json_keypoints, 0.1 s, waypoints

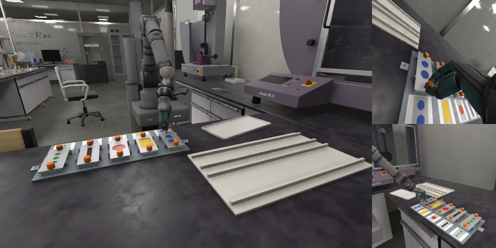R 479 -38 849, 10 -3 -99, 86 -50 11, 10, tips 13 28 104, 17 52 105, 3 49 104. Base. Camera 1146 -219 1112, -87 34 -35, 37 93 -1
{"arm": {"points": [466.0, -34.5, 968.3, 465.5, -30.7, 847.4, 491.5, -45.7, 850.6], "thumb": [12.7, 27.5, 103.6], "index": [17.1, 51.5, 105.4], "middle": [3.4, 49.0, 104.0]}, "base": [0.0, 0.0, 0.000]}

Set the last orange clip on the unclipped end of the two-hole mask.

{"arm": {"points": [465.7, -34.1, 959.4, 469.9, -32.8, 839.1, 487.1, -42.7, 841.2], "thumb": [14.6, 38.6, 99.9], "index": [17.1, 41.6, 102.3], "middle": [3.4, 47.8, 103.5]}, "base": [-0.1, -0.6, 0.000]}
